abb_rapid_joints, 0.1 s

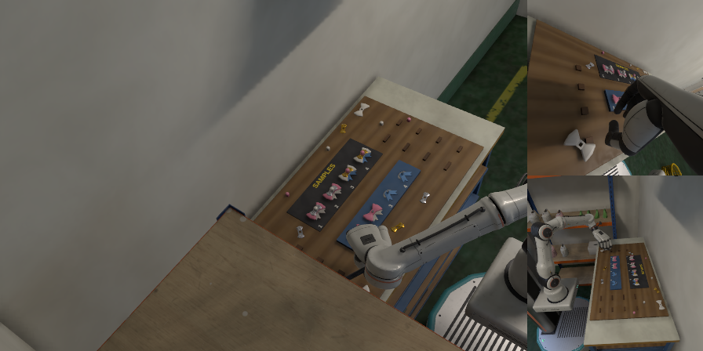R joints -56 11 97 -73 102 70, 462 324 908, 0 -13 -99, 78 -62 8, 6, tips 24 47 155, 25 87 157, 9 62 105, -14 57 93, -31 56 84. Torso joints 318. Base. Camera 72 996 2332, 45 -42 -79, -78 -62 -12
MoveAbsJ [-56.0,11.2,96.7,-72.6,101.5,70.4], vmax, fine, tool0;
g_MoveTo 6.4;
Set_thumb [24.0,46.9,154.8];
Set_index [25.0,87.2,156.8];
Set_middle [8.8,61.9,105.3];
Set_ring [-13.8,57.4,93.4];
Set_little [-30.6,55.7,84.2];
Set_torso [318.1];
Set_base [0.0,0.0,0.0];

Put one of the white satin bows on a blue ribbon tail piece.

MoveAbsJ [-60.2,19.8,86.5,-77.2,115.2,71.3], vmax, fine, tool0;
g_MoveTo 6.2;
Set_thumb [24.1,46.4,154.7];
Set_index [24.9,86.7,156.6];
Set_middle [8.9,62.3,105.0];
Set_ring [-13.9,57.4,93.6];
Set_little [-30.0,55.8,84.0];
